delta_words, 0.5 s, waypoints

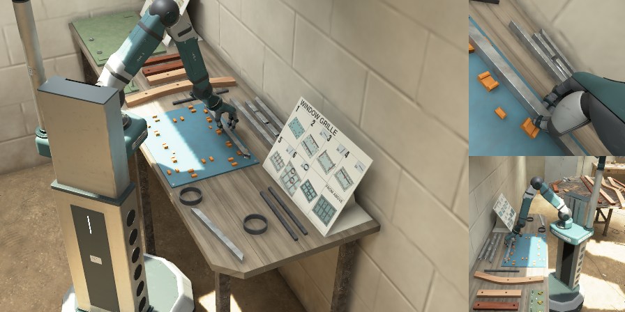R -36 1412 2068, -3 100 -6, 84 6 55, 14, tips 18 35 124, 21 65 126, 3 63 125. Base. Camera 1431, 0 60 80, 100 0 0

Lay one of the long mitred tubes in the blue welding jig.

R down 2 near 2 ccw 1 open 19t497487500i500505500m500507500 B500500500
